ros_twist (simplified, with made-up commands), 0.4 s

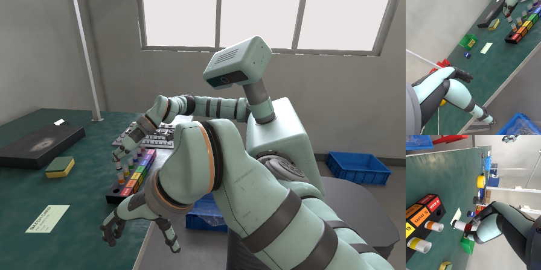R 581 142 137, 70 2 -71, 5 100 7, 5, tips 12 27 104, 13 51 105, 6 37 53. L 355 434 194, 0 0 -100, -100 0 0, 81, tips 13 10 103, 18 -89 104, 3 -90 105. Base. Camera 224 648 494, 17 -88 -44, -98 -19 1

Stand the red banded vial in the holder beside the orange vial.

right_twist: {linear: {x: 0.000, y: 0.061, z: -0.124}, angular: {x: -0.18, y: -0.19, z: 0.18}}
right_gripper: {position: 0.000}
right_thumb: {thumb_x: 0.000, thumb_y: 0.000, thumb_z: 0.000}
right_index: {index_x: 0.000, index_y: 0.000, index_z: 0.000}
right_middle: {middle_x: 0.000, middle_y: 0.000, middle_z: 0.000}
left_twist: {linear: {x: 0.000, y: 0.000, z: 0.000}, angular: {x: 0.00, y: 0.00, z: 0.00}}
left_gripper: {position: 0.081}
left_thumb: {thumb_x: 0.000, thumb_y: 0.000, thumb_z: 0.000}
left_index: {index_x: 0.000, index_y: 0.000, index_z: 0.000}
left_middle: {middle_x: 0.000, middle_y: 0.000, middle_z: 0.000}
cmd_vel: {linear: {x: 0.000, y: 0.000}, angular: {z: 0.000}}
